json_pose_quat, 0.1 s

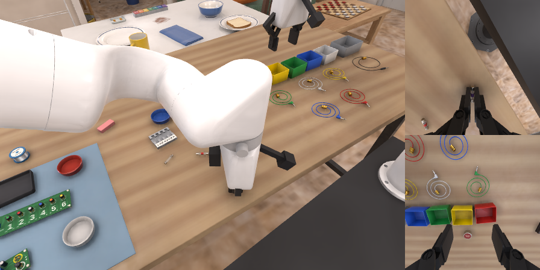R 497 -303 165, 0 0 -100, 11 99 0, 66. L 267 54 26, 0 0 -100, -80 60 0, 6. Camera 54 255 476, 60 -36 -71, -55 -83 -5
{"right": {"position": [0.497, -0.303, 0.165], "rotation": [0.001, -0.053, -0.999, -0.002], "gripper": 0.066}, "left": {"position": [0.267, 0.054, 0.026], "rotation": [0.001, -0.447, 0.894, 0.000], "gripper": 0.006}}

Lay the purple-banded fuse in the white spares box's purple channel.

{"left": {"position": [0.270, 0.053, 0.031], "rotation": [0.001, -0.438, 0.899, 0.000], "gripper": 0.000}}
